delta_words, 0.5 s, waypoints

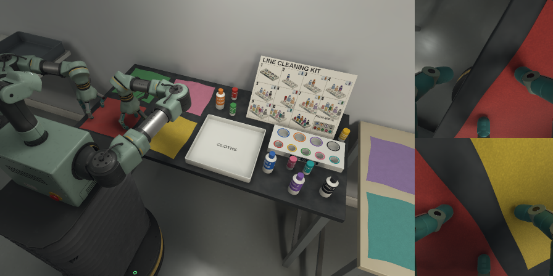R -344 929 889, 6 100 -3, 16 -4 -99, 84, tips 0 -50 147, 43 25 147, -43 25 147. L -580 929 979, -6 100 2, 77 3 63, 84, tips 0 50 147, 43 -25 146, -44 -26 146. Base. Camera 946, 0 76 65, 100 0 0

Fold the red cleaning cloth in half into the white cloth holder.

R left 1 down 1 tipaway 0 close 8t500505499i494497500m506496499 L right 1 down 1 tipaway 0 close 7t500496500i494503500m505503500 B500500500
